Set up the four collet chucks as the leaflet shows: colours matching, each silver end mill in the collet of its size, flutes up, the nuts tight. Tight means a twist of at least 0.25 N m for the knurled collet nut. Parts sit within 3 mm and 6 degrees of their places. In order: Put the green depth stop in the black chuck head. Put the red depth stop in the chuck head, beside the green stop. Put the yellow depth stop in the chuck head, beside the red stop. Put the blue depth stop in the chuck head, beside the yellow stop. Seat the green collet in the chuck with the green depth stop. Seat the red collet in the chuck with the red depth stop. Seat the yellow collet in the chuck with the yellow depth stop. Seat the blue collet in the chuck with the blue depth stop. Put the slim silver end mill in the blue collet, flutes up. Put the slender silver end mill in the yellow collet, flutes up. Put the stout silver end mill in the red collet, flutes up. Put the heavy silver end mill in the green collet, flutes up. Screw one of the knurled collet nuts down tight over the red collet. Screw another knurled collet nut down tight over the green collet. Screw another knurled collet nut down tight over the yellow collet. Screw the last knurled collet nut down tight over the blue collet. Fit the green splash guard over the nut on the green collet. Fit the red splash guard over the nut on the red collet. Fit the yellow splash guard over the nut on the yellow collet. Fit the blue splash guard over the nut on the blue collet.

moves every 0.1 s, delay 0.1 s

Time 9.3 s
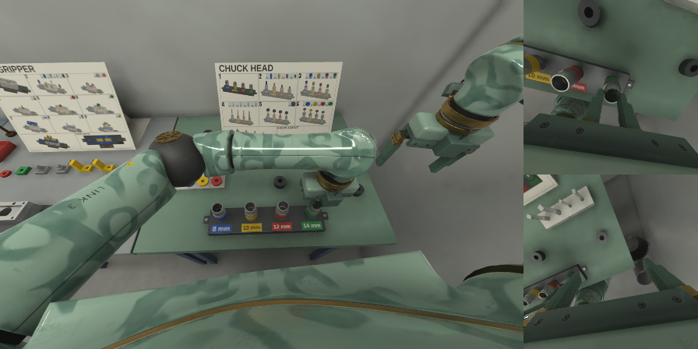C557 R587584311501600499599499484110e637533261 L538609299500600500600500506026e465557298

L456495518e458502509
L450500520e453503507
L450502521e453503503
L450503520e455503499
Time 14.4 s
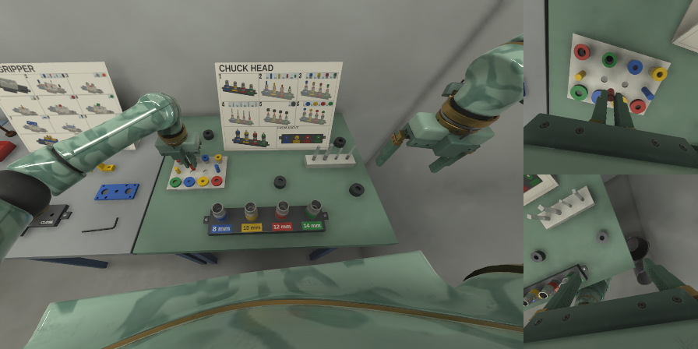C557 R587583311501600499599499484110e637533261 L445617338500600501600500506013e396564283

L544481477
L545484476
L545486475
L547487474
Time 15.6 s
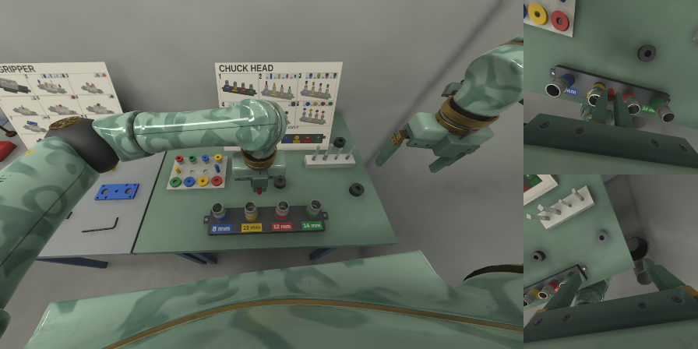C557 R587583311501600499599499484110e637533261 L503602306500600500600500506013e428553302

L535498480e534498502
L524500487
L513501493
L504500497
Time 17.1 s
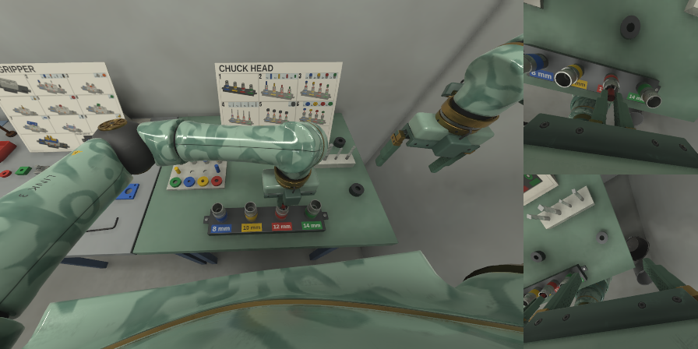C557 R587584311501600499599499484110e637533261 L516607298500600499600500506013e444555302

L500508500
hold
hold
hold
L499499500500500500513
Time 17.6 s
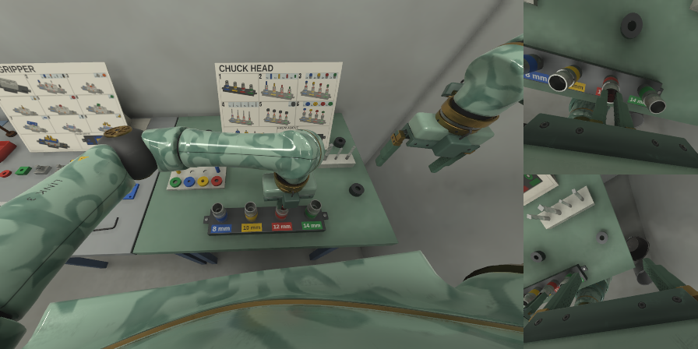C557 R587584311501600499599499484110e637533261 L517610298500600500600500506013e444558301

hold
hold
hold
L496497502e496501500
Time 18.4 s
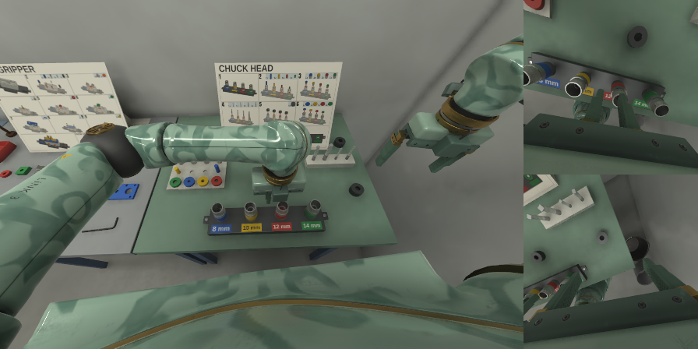C557 R587584311501600500599499484110e637533261 L509606302501600501600499506027e438557302

L450501523e454502491
L450502523500501501500e456504487
L450504522
L450505522
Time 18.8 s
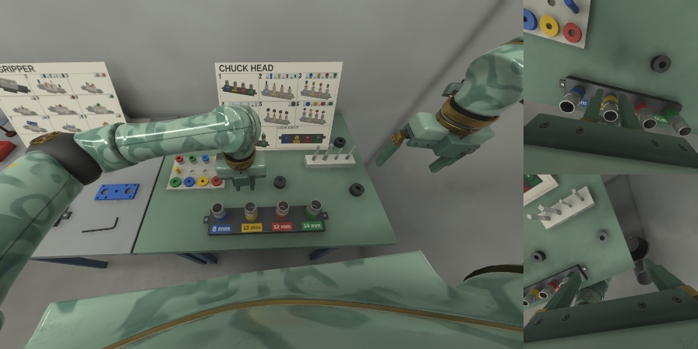C557 R587583311501600500599499484110e637533261 L488607312501600500600499505029e419558298

L451506522
L450506523e468506481
L451507522500501500500
L451508522
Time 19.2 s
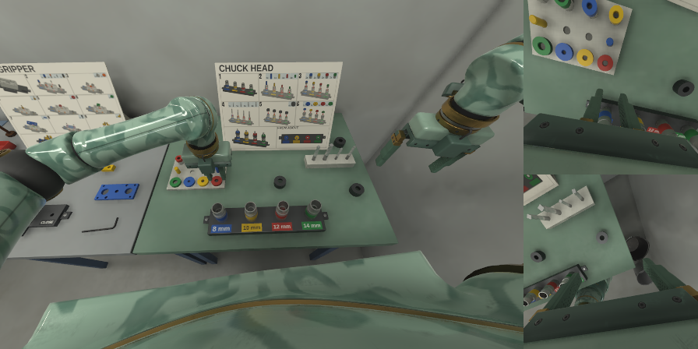C557 R587583311501600499599499484110e637533261 L466609322501600500600499505029e403560290

L450508522
L451509522
L451510522500500501500
L454511521
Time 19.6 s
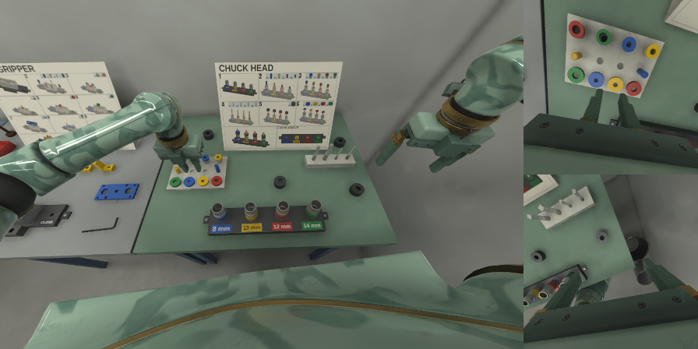C557 R587583311501600500599499484110e637533261 L445614332501600500600499504029e393561282

L456513520501501501500e494508490
L464513516
L478511510
L490507505
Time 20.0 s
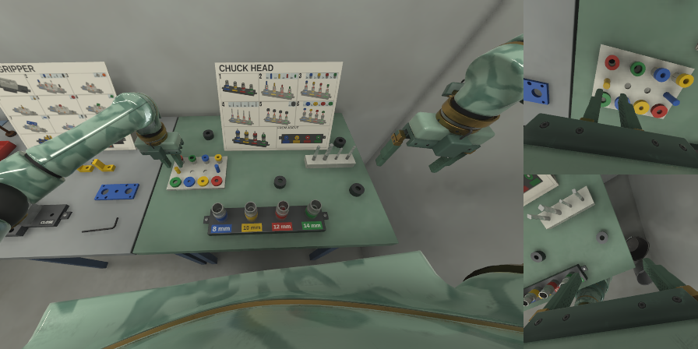C557 R587583311501600500599499484110e637533261 L428619340500600500600500503029e390564278

L497504501500500500500
L500501500
hold
hold
hold
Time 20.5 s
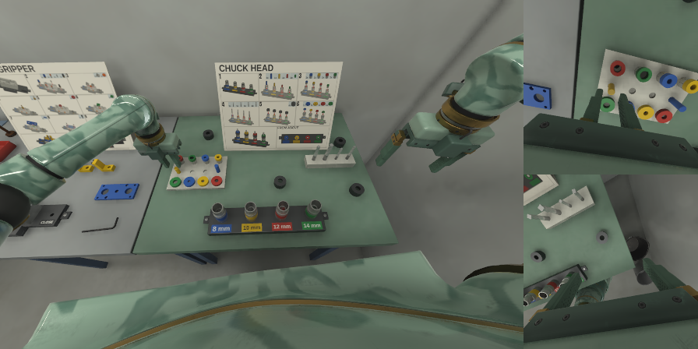C557 R587583311501600499599499484110e637533261 L426621341500600500600500503029e390564278

hold
L501498500
hold
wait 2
L500507500
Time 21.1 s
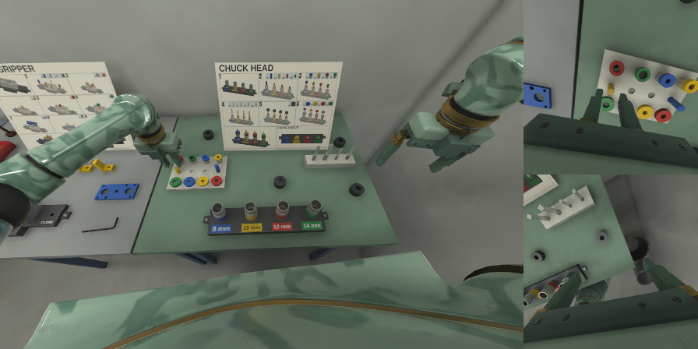C557 R587583311501600499599499484110e637533261 L427620341500600500600500503029e390564278

L499513500
L499513499
L500509499
L500506499
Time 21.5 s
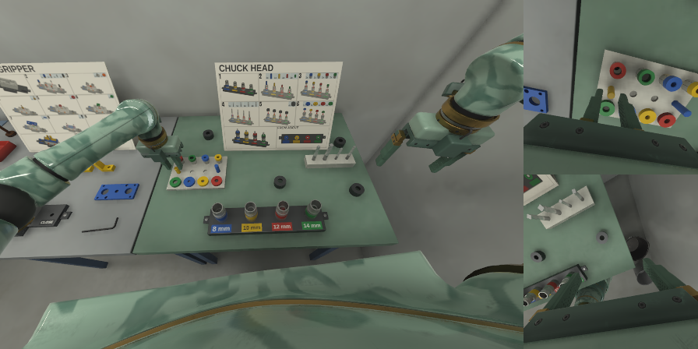C557 R587583311501600499599499484110e637533261 L426624341500600500600500503029e391566277

hold
hold
L500499500500500500480
hold
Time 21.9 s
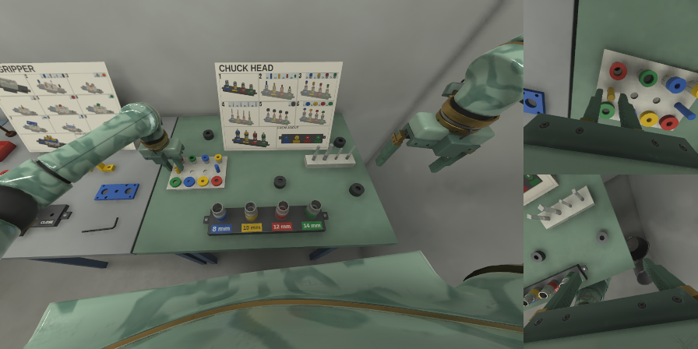C557 R587583311501600499599499484110e637533261 L426626341500600500600500503029e391567277

hold
hold
L500498500
L501489499500500500495
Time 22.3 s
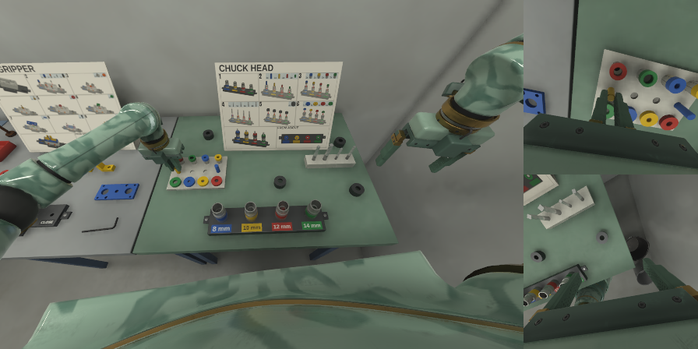C557 R587583311501600499599499484110e637533261 L426626341500600500600500503013e391567277

L504479497500500500504
L515472490
L528469482
L537472477
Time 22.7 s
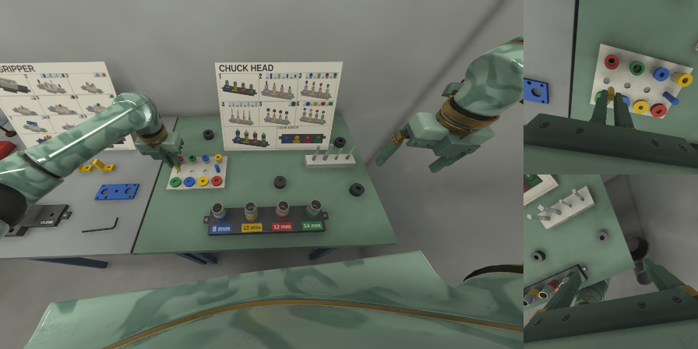C557 R587583311501600499599499484110e637533261 L431616338500600501600500503013e390563278

L542477474
L544482472
L546484471
L545486471
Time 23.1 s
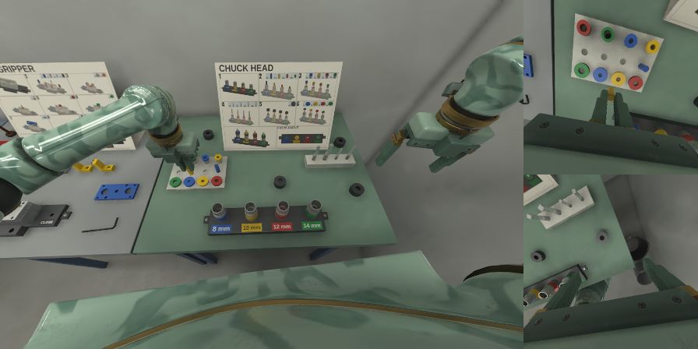C557 R587583311501600499599499484110e637533261 L449607327500600501600500503013e391558281

L546488471
L547489471e523495519
L547490471
L547492471
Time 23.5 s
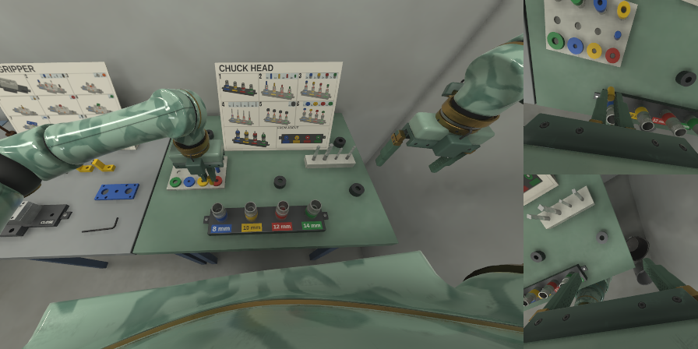C557 R587583311501600499599499484110e637533261 L468602314500600500600500503013e398555289

L546493470
L544494472500500499500e536494518
L541495474e536497515
L531498480
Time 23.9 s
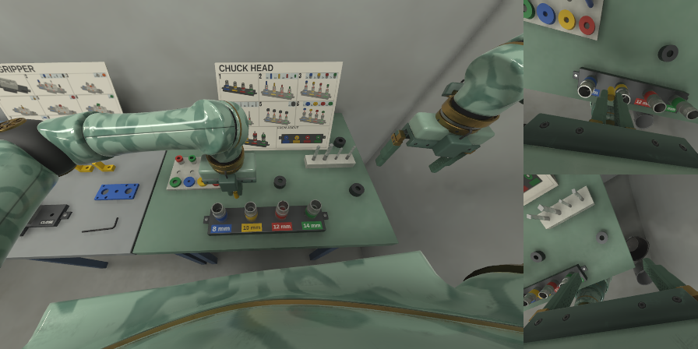C557 R587583311501600499599499484110e637533261 L487599302500600500600500503013e413551298

L519500488
L508501494
hold
hold
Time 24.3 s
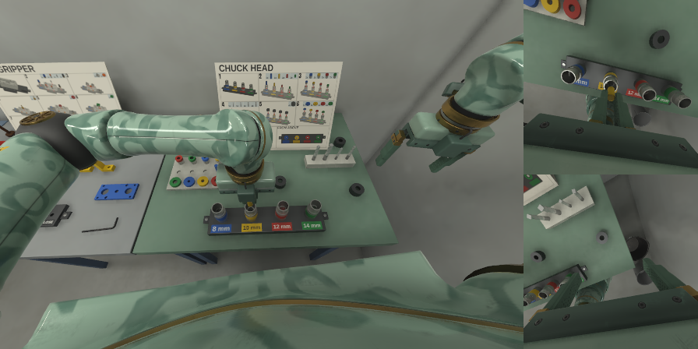C557 R587583311501600499599499484110e637533261 L494599298500600500600500503013e422550301

hold
L500506500
L500513500
L499518500
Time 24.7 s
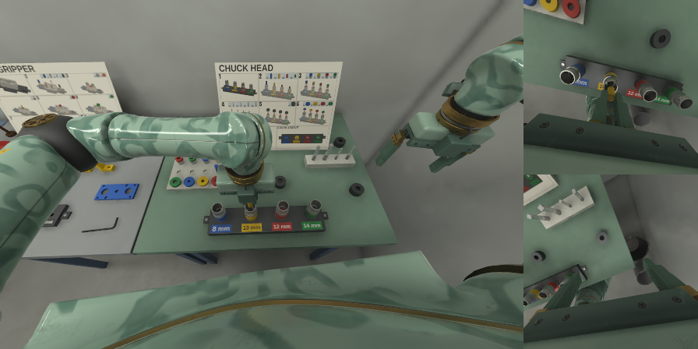C557 R587583311501600499599499484110e637533261 L494601298500600500600500503013e421551301

L499520499
L500515499e500516495
L500509499
L500504500
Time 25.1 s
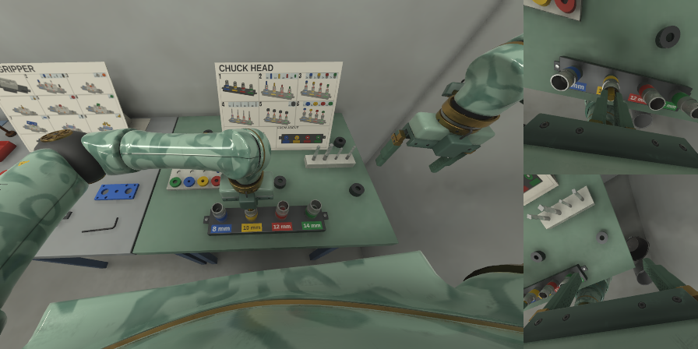C557 R587583311501600499599499484110e637533261 L494608298500600500600500503013e421558299

hold
L500500499
L500500499
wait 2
L500500500500500500513
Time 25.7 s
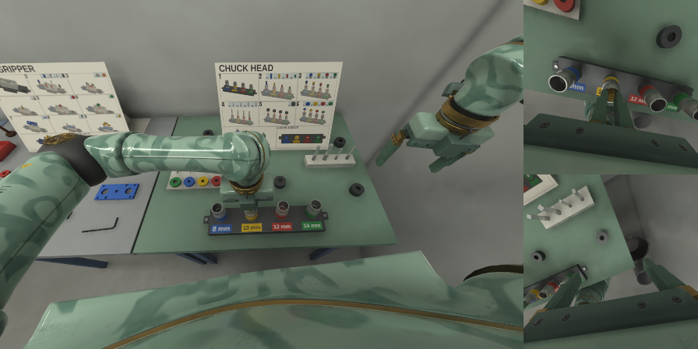C557 R587583311501600499599499484110e637533261 L494609298500600500600500503013e421559298

hold
hold
hold
L497497504
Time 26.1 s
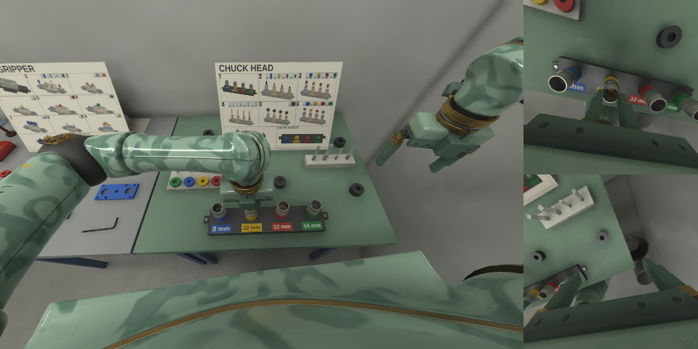C557 R587583311501600499599499484110e637533261 L494609298500600500600500503026e421559298

L491494511
L484493521
L477495532500499501503
L472499538e482501493
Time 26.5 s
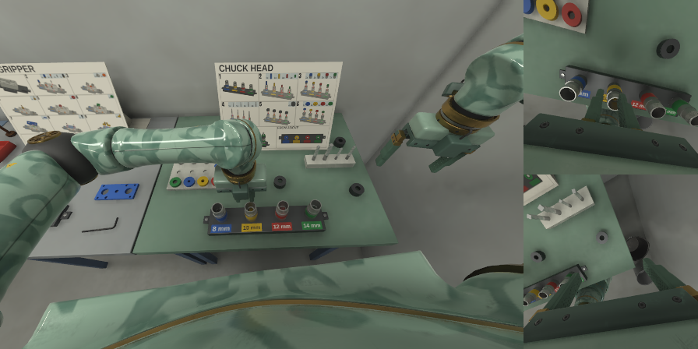C557 R587583311501600499599499484110e637533261 L489607304500600500600500503026e418557298

L471502539e482506491
L471503539e485506492
L472505538501499500500
L472507538
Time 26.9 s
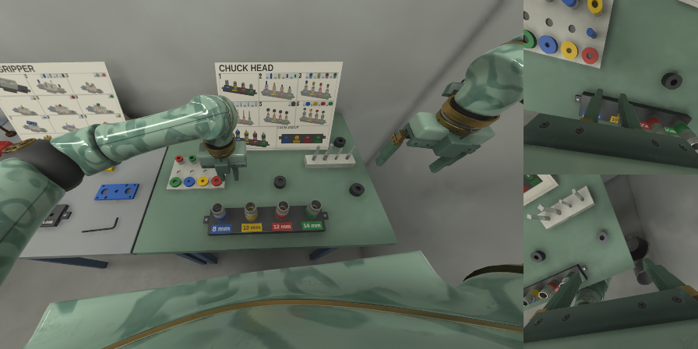C557 R587583311501600499599499484110e637533261 L477608322500600500600500504029e411558295

L472509538
L473513535
L478516529501499500500
L485516521
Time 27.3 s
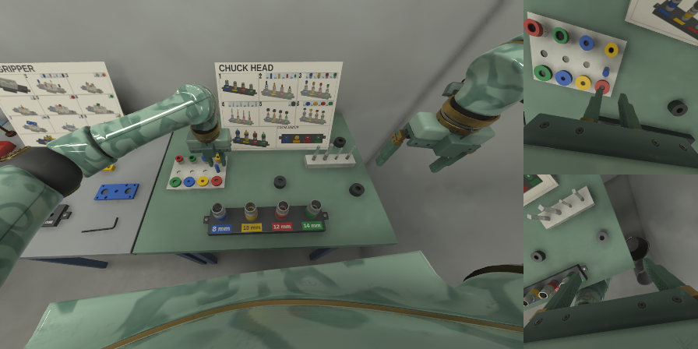C557 R587583311501600500599499484110e637533261 L466613337500600500600500505029e408561293

L492514511
L497509505
hold
hold
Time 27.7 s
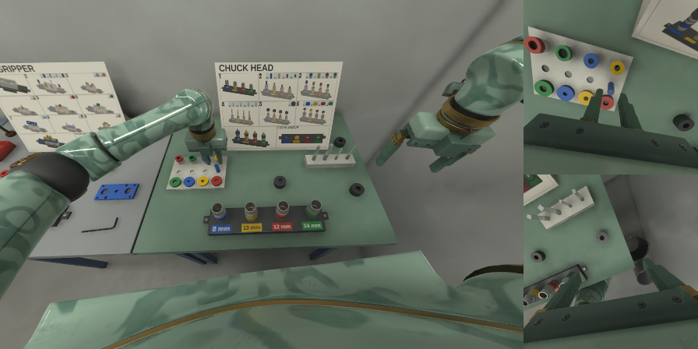C557 R587583311501600499599499484110e637533261 L462618342500600500600500506029e409564292

hold
L500507499
L500514499
L500513500
L500509500
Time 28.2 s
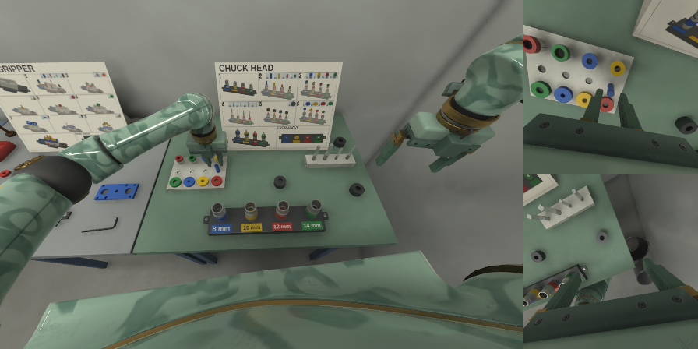C557 R587583311501600499599499484110e637533261 L462621342500600500600500506029e410566291

L500505499
hold
hold
L500499500500500500480
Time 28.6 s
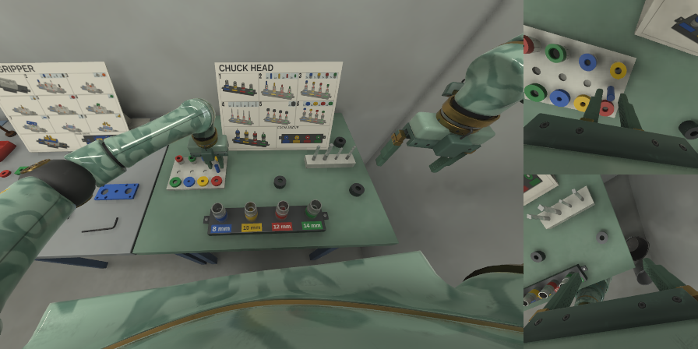C557 R587583311501600499599499484110e637533261 L462624342500600500600500506029e410567291

hold
hold
hold
L500498500500500500495
L500491499500500500504e500498500
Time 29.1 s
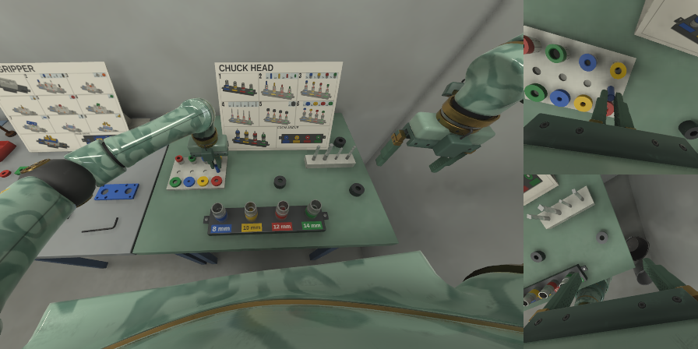C557 R587583311501600499599499484110e637533261 L462624342500600500600500506013e410567291

L501481497e497493501
L503471488
L504466479
L506468469499500500500
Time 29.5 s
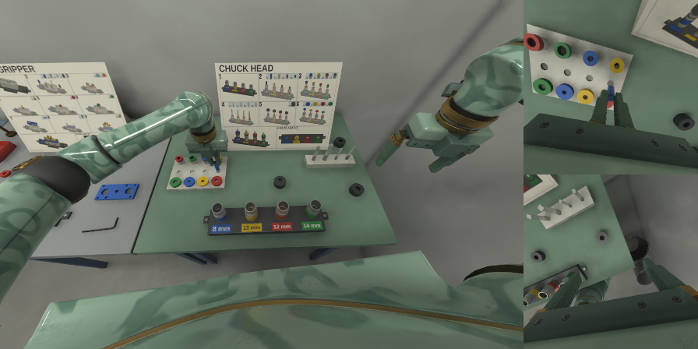C557 R587584311501600499599499484110e637533261 L463616340500600501600500506013e408564291

L508472462
L509477458
L510480455
L510484454e492488499
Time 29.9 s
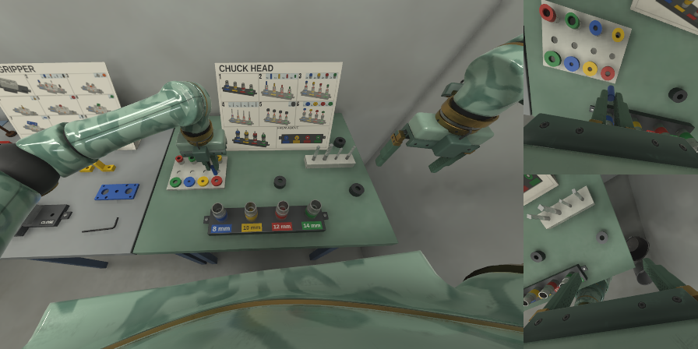C557 R587584311501600499599499484110e637533261 L466604325500600501600500506013e402556291

L510487454e495490500
L509489456e497490501
L508493460
L506497471
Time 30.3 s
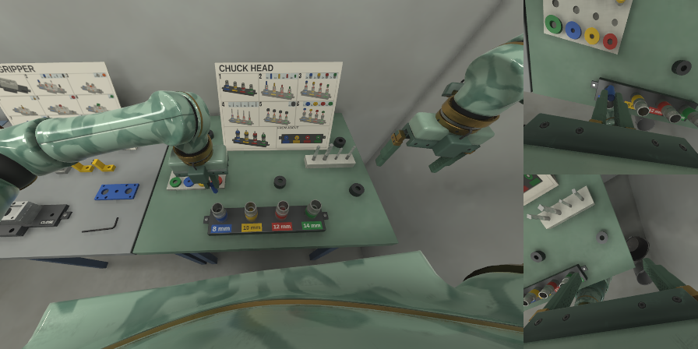C557 R587583311501600499599499484110e637533261 L470598306500600501600500506013e399551291

L504500481
L502501491
L501500497
hold
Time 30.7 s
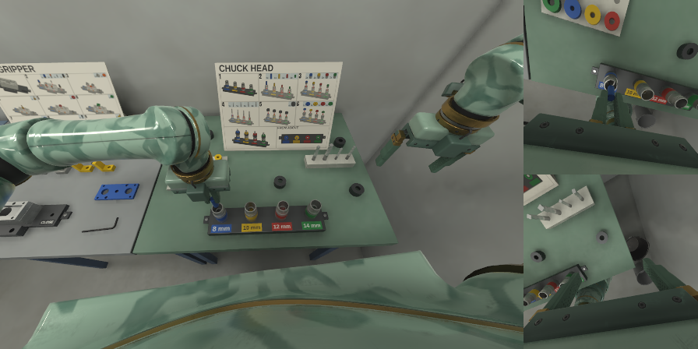C557 R587583311501600499599499484110e637533261 L472598297500600500600500506013e399549291

hold
L500508500
L499516500
L499521499
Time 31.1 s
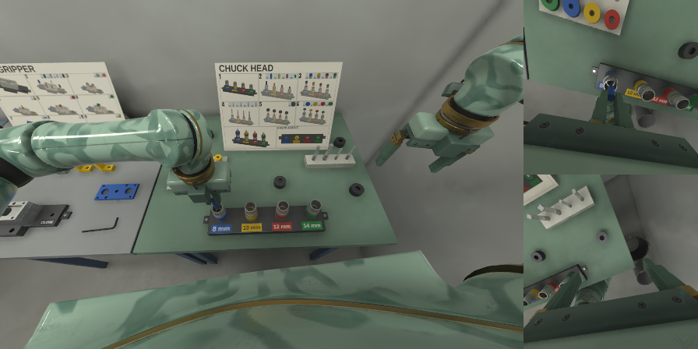C557 R587583311501600499599499484110e637533261 L472600297500600500600500506013e399550291

L500522499e500522493
L500519499
L500512500
L500506500
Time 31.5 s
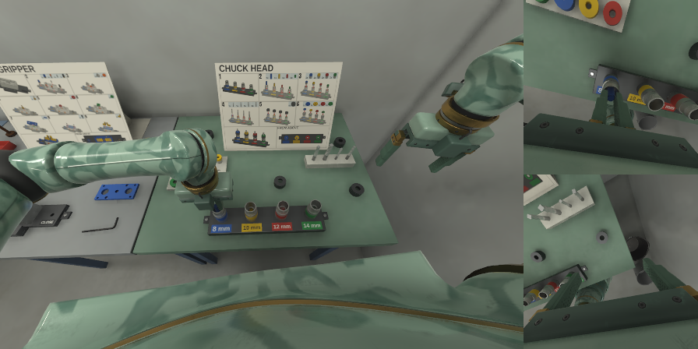C557 R587583311501600499599499484110e637533261 L472609297500600500600500506013e400558289

hold
hold
hold
L500499500500500500513
hold
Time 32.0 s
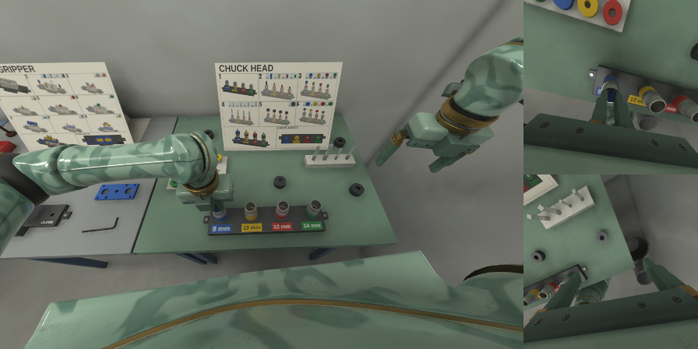C557 R587584311501600499599499484110e637533261 L472610297500600500600500506013e400559288

hold
hold
L497497503500500500513
L493491510
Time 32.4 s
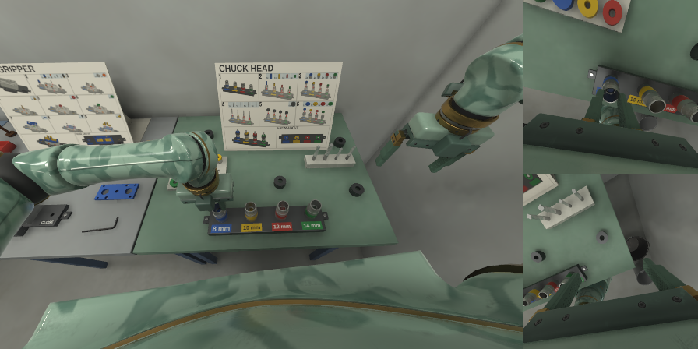C557 R587584311501600499599499484110e637533261 L472609297500600500600500506038e400559288

L486490522
L477495536
L472501545e489503491
L470505547e493507492
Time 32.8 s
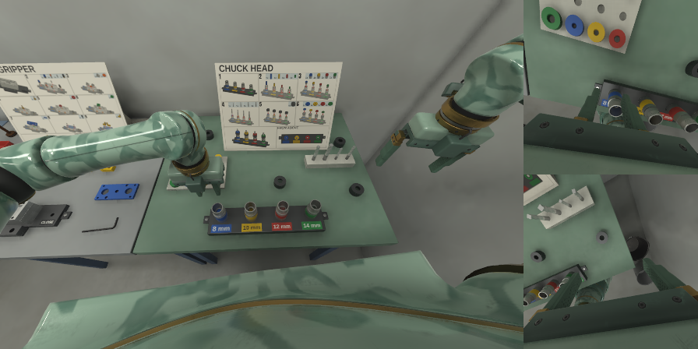C557 R587584311501600500599499484110e637533261 L464607309500600500600500506039e396556287

L470507547e497507495
L471509547
L471512546
L471514546
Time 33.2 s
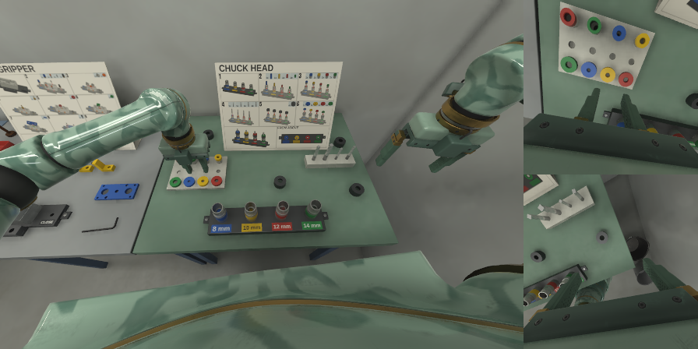C557 R587583311501600500599499484110e637533261 L452610330501600499600500506039e395559285

L472515545
L474517542
L480517533
L487515521
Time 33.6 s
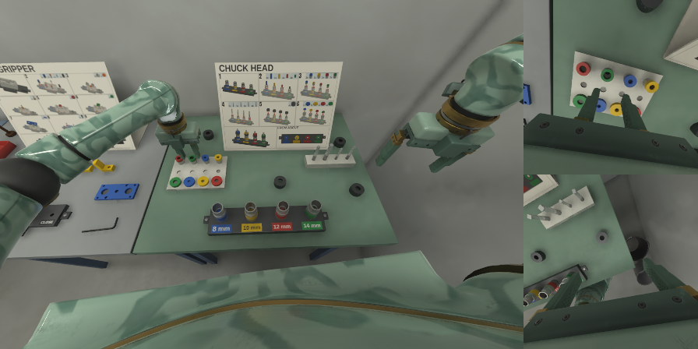C557 R587583311501600500599499484110e637533261 L441617349501600499600499506039e400562287

L494510510
L498504503
hold
L500500500
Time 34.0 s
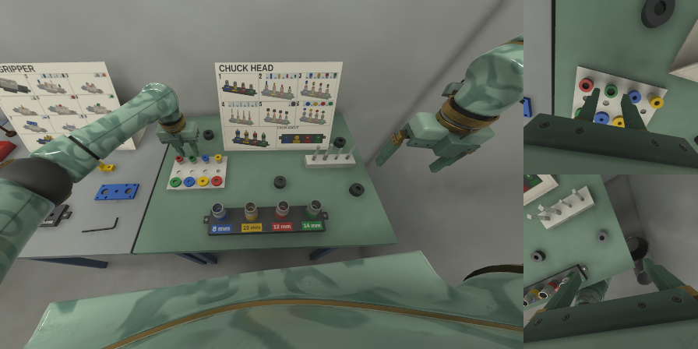C557 R587583311501600499599499484110e637533261 L438620353501600500600499506039e403563289

hold
L501504500
L501510500
L501513499
L500512499
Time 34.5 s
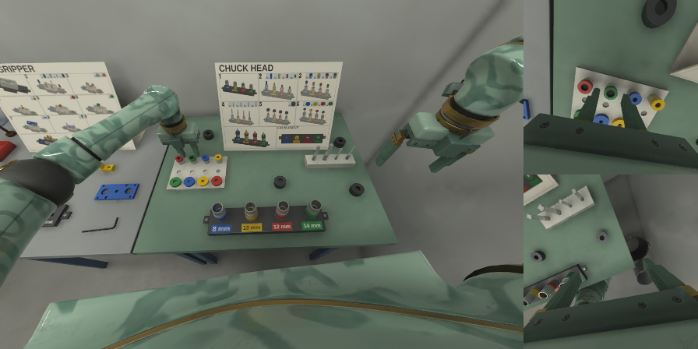C557 R587583311501600499599499484110e637533261 L438623353500600500600500506039e404564289

L500507500
L500503500
hold
hold
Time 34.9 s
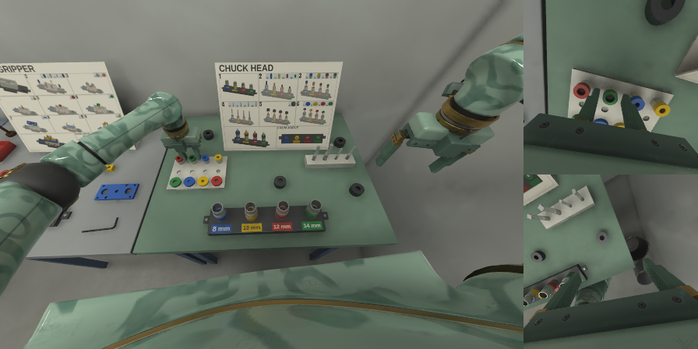C557 R587583311501600499599499484110e637533261 L438626353501600500600499506039e405566288

L500499499500500500481
hold
hold
L500500500
